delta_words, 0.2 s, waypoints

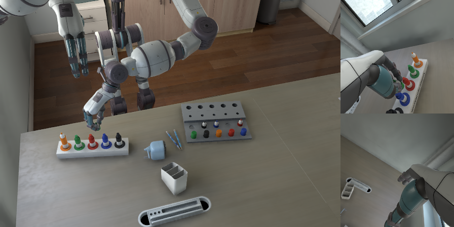R -265 565 810, 0 100 0, 25 0 -97, 119, tips 21 -14 152, 30 130 154, 6 130 155. L -310 1022 968, -5 100 -4, 61 7 79, 4, tips 22 -45 152, 33 -70 154, 4 -70 154. Camera 1932, 1 70 71, 100 -1 0

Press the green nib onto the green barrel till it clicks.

R right 0 tipaway 0 L left 50 near 20 cw 2 close 4t502472488i498516493m503518490
